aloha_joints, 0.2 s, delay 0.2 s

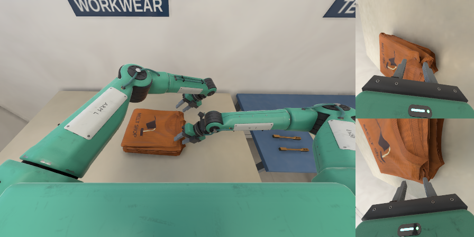R joints 72 43 -100 125 -108 40 -98, 410 -14 120, -2 64 -76, 0 -76 -64, 45. L joints 88 -13 -118 54 89 -103 66, 625 -22 128, 0 65 -76, 0 -76 -65, 45. Torso joints 693. Base. Head 0 53. Camera 131 -2 676, 60 0 -80, 0 -100 0
[1.541, -0.223, -2.068, 0.948, 1.556, -1.800, 1.153, 0.41, 1.257, 0.746, -1.748, 2.177, -1.888, 0.697, -1.713, 0.41, 0.693, 0.000, 0.000, 0.000, 0.000, 0.919]

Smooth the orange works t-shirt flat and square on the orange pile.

[1.514, -0.250, -2.130, 0.905, 1.555, -1.810, 1.137, 0.41, 1.198, 0.735, -1.751, 2.137, -1.909, 0.615, -1.754, 0.41, 0.693, 0.000, 0.000, 0.000, 0.000, 0.918]
